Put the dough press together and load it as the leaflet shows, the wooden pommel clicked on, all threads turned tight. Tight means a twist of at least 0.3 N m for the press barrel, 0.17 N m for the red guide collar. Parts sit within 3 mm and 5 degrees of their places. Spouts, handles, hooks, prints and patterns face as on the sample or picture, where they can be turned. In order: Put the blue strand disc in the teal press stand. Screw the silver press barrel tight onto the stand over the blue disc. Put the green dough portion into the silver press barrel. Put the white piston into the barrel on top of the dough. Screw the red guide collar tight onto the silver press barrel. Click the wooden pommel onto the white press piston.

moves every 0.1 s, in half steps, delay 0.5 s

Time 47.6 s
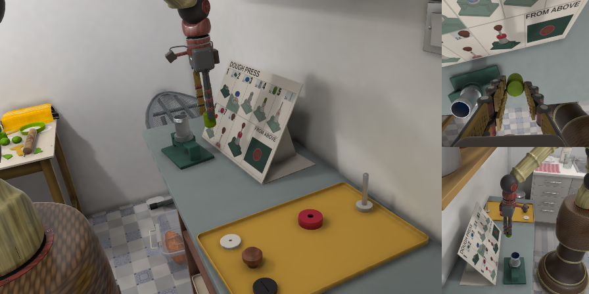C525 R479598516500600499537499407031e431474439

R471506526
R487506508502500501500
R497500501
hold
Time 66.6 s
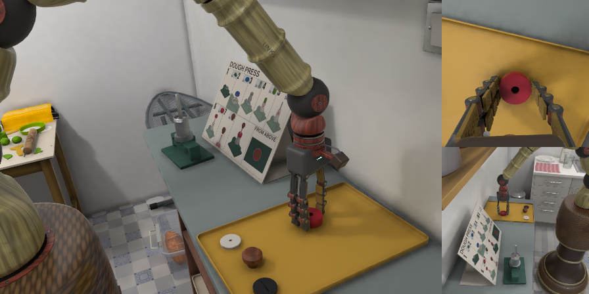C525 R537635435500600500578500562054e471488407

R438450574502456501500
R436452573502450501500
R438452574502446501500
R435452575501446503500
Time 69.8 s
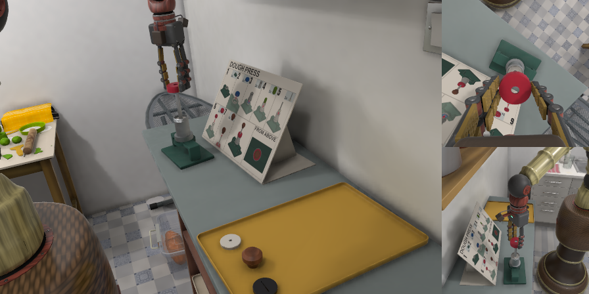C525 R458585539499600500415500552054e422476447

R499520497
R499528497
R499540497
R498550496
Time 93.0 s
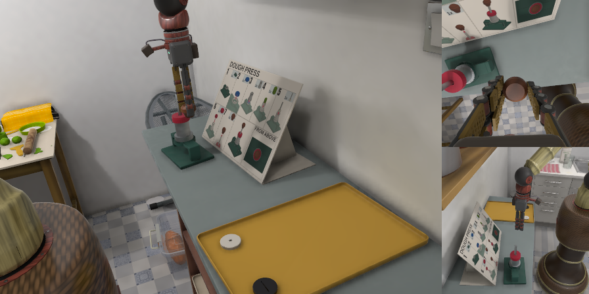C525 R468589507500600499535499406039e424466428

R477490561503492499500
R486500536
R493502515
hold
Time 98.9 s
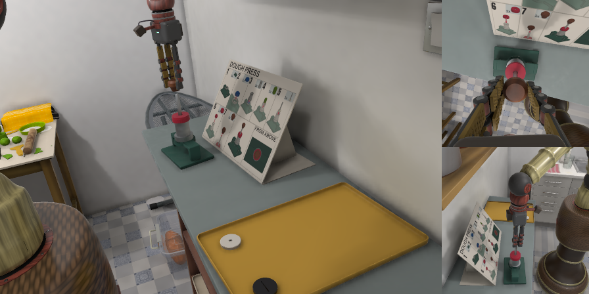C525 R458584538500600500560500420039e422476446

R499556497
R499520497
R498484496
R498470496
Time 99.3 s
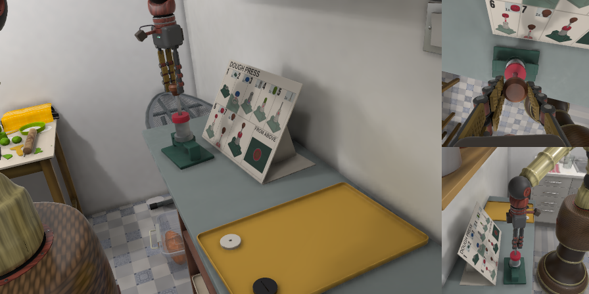C525 R458587538500600500560500420039e422476447

R498474496
hold
hold
R499496497
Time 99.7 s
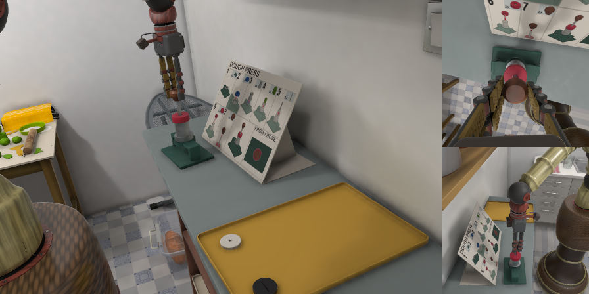C525 R458591538500600500560500420039e423478448

hold
hold
hold
R498494496
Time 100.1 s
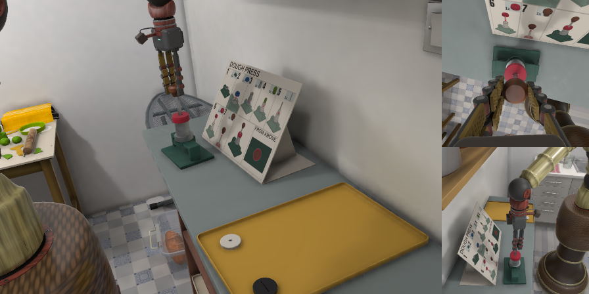C525 R458588538500600500560500420039e423477447

hold
hold
hold
R499494497
R499492497
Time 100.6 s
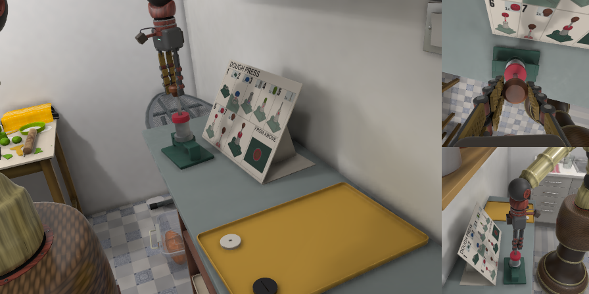C525 R458588538500600500560500420039e423477447

hold
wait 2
R498490496
R498484496
R499482497
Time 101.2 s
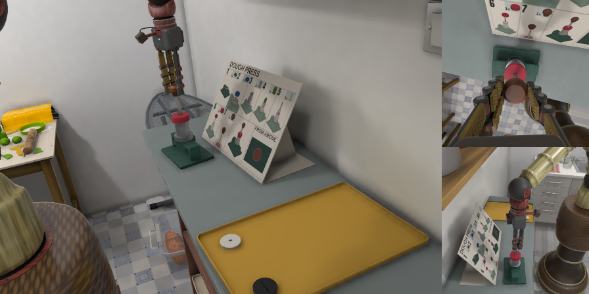C525 R458588538500600500560500420039e423477447

R499484497
hold
hold
R498496496
hold
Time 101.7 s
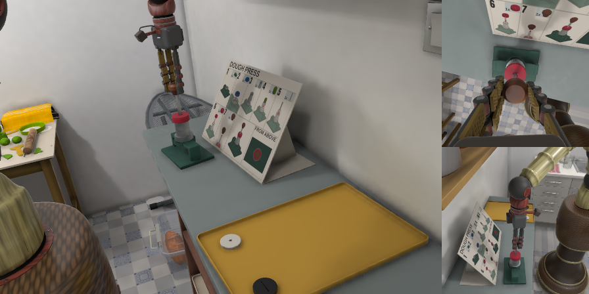C525 R458586538500600500560500420039e422476446

R498496496
R498502499
R498508499
R499512497
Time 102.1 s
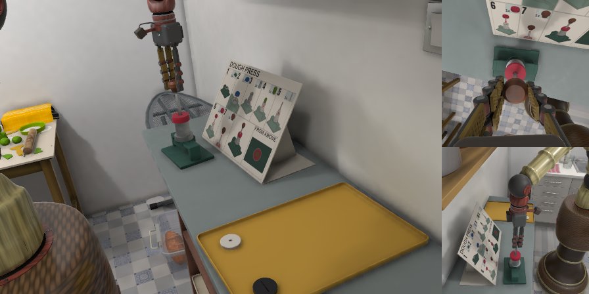C525 R458585538500600500560500420039e422476446

R499510497
R499508497
R498508496500500500511
R498504496
hold
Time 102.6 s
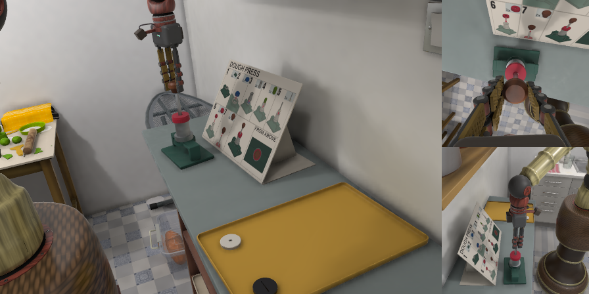C525 R458587538500600500560500420039e422476447

R499496497
hold
hold
hold
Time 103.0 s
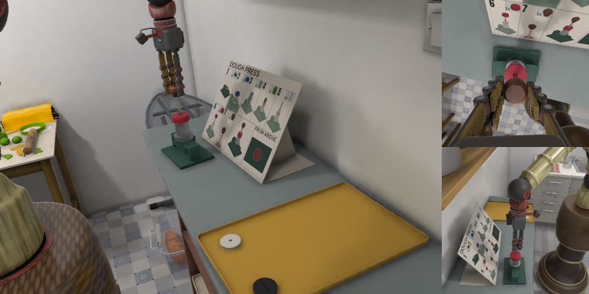C525 R458589538500600499560500420039e423477448

hold
hold
hold
R498484496
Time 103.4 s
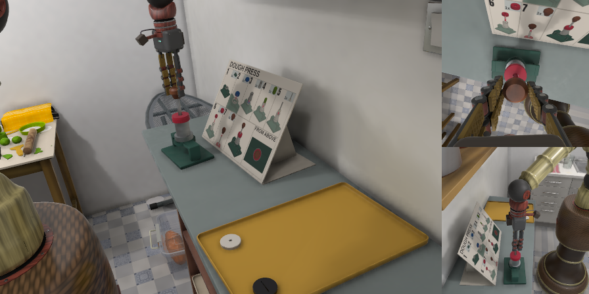C525 R458589538500600499560500420049e423477448

R498470496
R498462496
R498466496500500500460
R498478496500500500460
R498490499500500500460
hold
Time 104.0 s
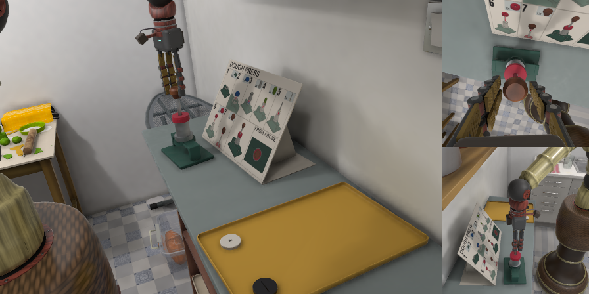C525 R458587538500600499560500420050e422476447

R499498497500500500460
R499496494500500500461
R499496494
hold
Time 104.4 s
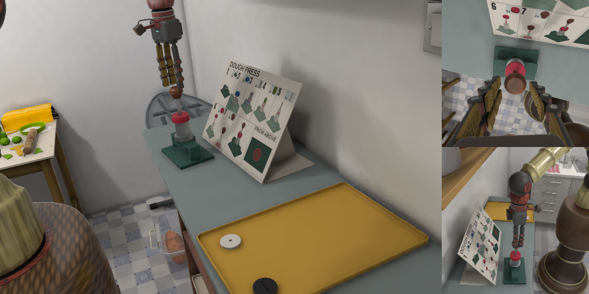C525 R458582538500600499560500420043e422475446

hold
hold
hold
R498500496
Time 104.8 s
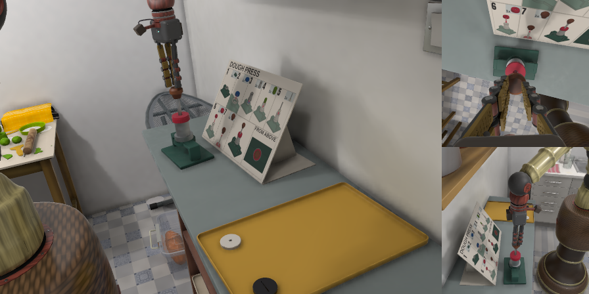C525 R458582538500600499560500420008e422475446

R498510496
R499534497
R498546499
R498520496
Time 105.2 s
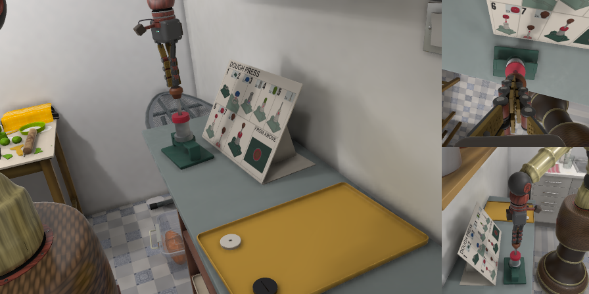C525 R458583538500600499560500420000e422475446

R498488496
R499480497
R498478496
R497482491
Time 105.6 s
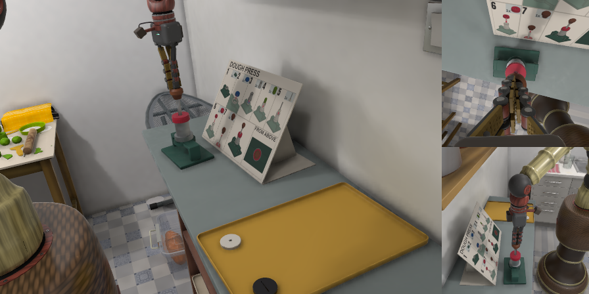C525 R458585538500600500561500420000e423476447

hold
hold
R500498500
hold
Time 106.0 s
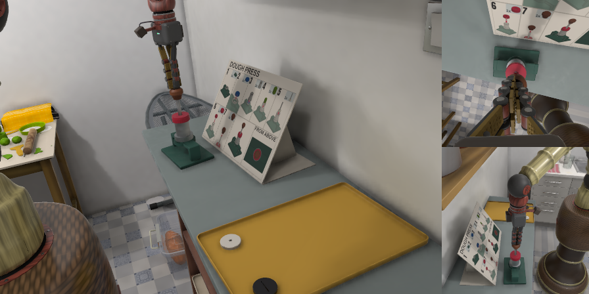C525 R458583539499600499561500420000e422476446

hold
R498496496500500500540
R498496496500500500540
R498496496500500500540
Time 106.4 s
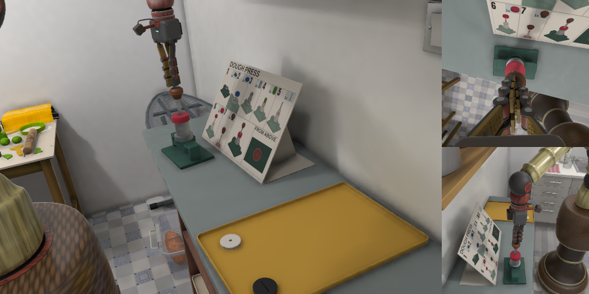C525 R458582538500600499560500420000e422475446

R499496497501500498540
R499496497501500498540
R498496496500500500540
R498496496500500500539
R499496497
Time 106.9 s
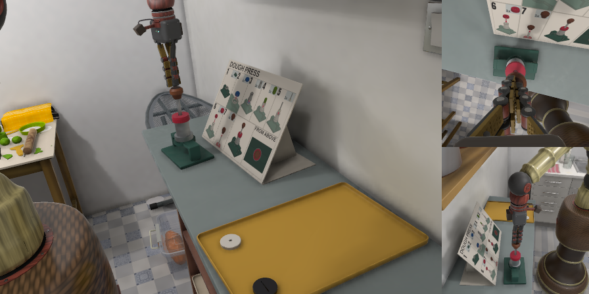C525 R458583538499600499560500420000e422475446

hold
hold
hold
hold
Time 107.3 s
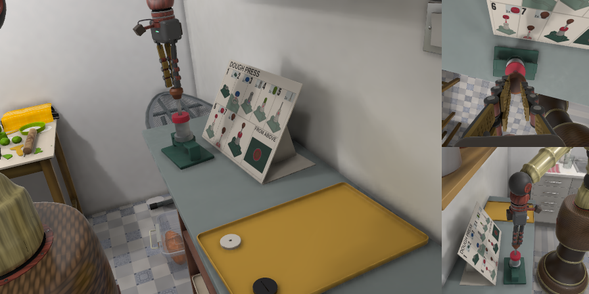C525 R458583538500600499561499420031e422475446

hold
hold
R499502497
R499510497
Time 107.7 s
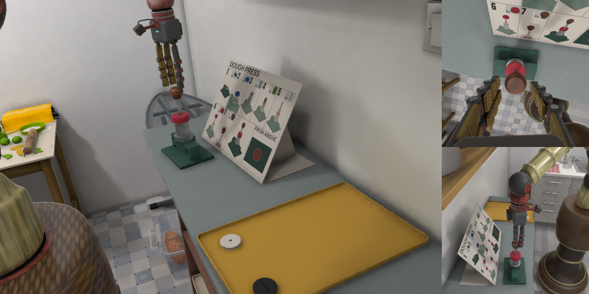C525 R458583538500600499561499420052e422475446

R499520497
R499524497
R499518497
R499510497502500501478
R498504496
hold
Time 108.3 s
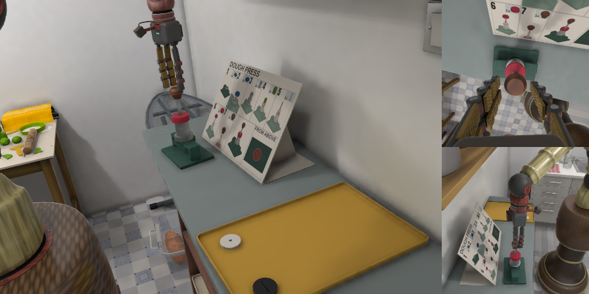C525 R458586538500600499561499420052e422476447

hold
hold
hold
hold
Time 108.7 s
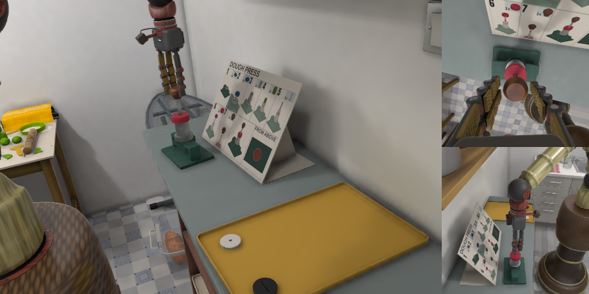C525 R458589538499600500560500420052e423477447

hold
hold
R499492497
R499488497
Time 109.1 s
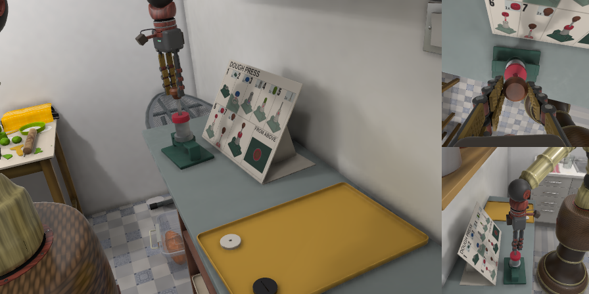C525 R458589538499600500560500420040e423477447

R499484497
R498484496
R498488496
hold
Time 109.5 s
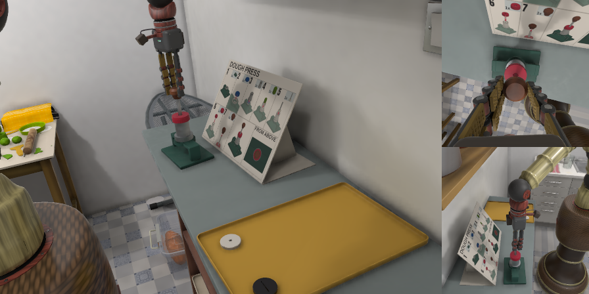C525 R458589538499600500560500420039e423477447

hold
R499496497
R499500497
R499504497
